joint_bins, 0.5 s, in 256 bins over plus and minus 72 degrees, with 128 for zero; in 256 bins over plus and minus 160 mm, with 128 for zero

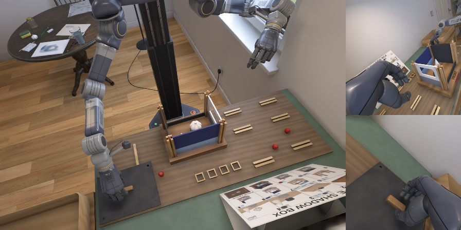R joints 42 56 -56 52 47 -56 -7, 654 -356 916, -3 -1 -100, 100 8 -3, 31, tips 15 24 124, 21 70 125, 4 70 126, -12 70 122, -27 73 109. L joints 95 70 -70 106 115 -69 -28, 414 297 1156, 13 -39 -91, -76 54 -35, 19, tips 15 -30 124, 24 -64 125, 6 -64 125, -10 -40 66, -22 -39 60. Torso joints 667. Base. Camera 953 -127 1708, -59 7 -80, 27 95 -12

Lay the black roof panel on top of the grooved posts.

127 127 128 125 128 131 127 83 128 128 128 128 128 128 128 128 128 128 128 128 128 128 128 128 128 128 128 128 128 128 51 128 128 128 128 128 128 128 128 128 128 128 128 128 128 128 128 128 128 128
